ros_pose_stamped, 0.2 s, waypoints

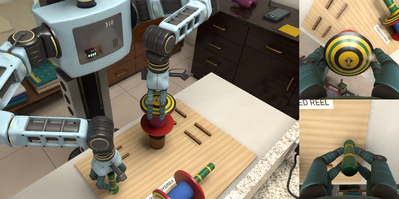R 451 -229 60, 0 0 -100, 0 -100 0, 19, tips 19 -17 131, 19 18 132, -19 15 131, -19 -15 131. L 419 0 224, 1 1 -100, 67 -74 0, 110, tips 19 63 131, 19 -64 130, -19 -63 130, -19 62 130. Base. Camera 831 -404 769, -55 49 -68, 66 75 1
right_pose: {position: {x: 0.4509, y: -0.2286, z: 0.0603}, orientation: {x: -1.000, y: 0.001, z: 0.001, w: 0.000}}
right_gripper: {position: 0.0187}
right_thumb: {thumb_x: 0.0186, thumb_y: -0.0168, thumb_z: 0.1314}
right_index: {index_x: 0.0186, index_y: 0.0181, index_z: 0.1316}
right_middle: {middle_x: -0.0186, middle_y: 0.0149, middle_z: 0.1312}
right_ring: {ring_x: -0.0186, ring_y: -0.0150, ring_z: 0.1308}
left_pose: {position: {x: 0.4191, y: 0.0002, z: 0.2236}, orientation: {x: -0.933, y: -0.360, z: -0.005, w: 0.001}}
left_gripper: {position: 0.1104}
left_thumb: {thumb_x: 0.0186, thumb_y: 0.0626, thumb_z: 0.1310}
left_index: {index_x: 0.0186, index_y: -0.0641, index_z: 0.1304}
left_middle: {middle_x: -0.0186, middle_y: -0.0633, middle_z: 0.1302}
left_ring: {ring_x: -0.0186, ring_y: 0.0615, ring_z: 0.1303}
base: {forward: 0.0000, left: 0.0000, turn_left: 0.000}

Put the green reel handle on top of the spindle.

right_pose: {position: {x: 0.4509, y: -0.2289, z: 0.0601}, orientation: {x: -1.000, y: 0.001, z: 0.002, w: -0.001}}
right_gripper: {position: 0.0018}
right_thumb: {thumb_x: 0.0186, thumb_y: -0.0068, thumb_z: 0.1274}
right_index: {index_x: 0.0186, index_y: 0.0041, index_z: 0.1256}
right_middle: {middle_x: -0.0186, middle_y: 0.0029, middle_z: 0.1252}
right_ring: {ring_x: -0.0186, ring_y: -0.0030, ring_z: 0.1258}
left_pose: {position: {x: 0.4191, y: 0.0003, z: 0.2219}, orientation: {x: -0.933, y: -0.361, z: -0.005, w: 0.001}}
left_gripper: {position: 0.1117}
left_thumb: {thumb_x: 0.0187, thumb_y: 0.0696, thumb_z: 0.1290}
left_index: {index_x: 0.0186, index_y: -0.0701, index_z: 0.1284}
left_middle: {middle_x: -0.0186, middle_y: -0.0693, middle_z: 0.1292}
left_ring: {ring_x: -0.0186, ring_y: 0.0695, ring_z: 0.1293}
base: {forward: 0.0000, left: -0.0001, turn_left: 0.000}
